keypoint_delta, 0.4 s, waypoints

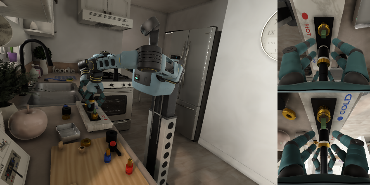R -303 279 948, 29 80 -53, 87 1 48, 38, tips 19 -27 131, 19 27 131, -19 27 131, -19 -27 131. L -225 285 809, -10 98 18, -87 0 -49, 37, tips 19 27 131, 19 -26 131, -19 -27 131, -19 26 131. Base. Camera 412, 2 24 97, 100 -9 0

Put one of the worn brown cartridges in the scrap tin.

R501500500502500503494500498t500501500i500500500m500500500r500500500 L499519501510501505492501494t500494500i500504500m500506500r500496500 B500500500
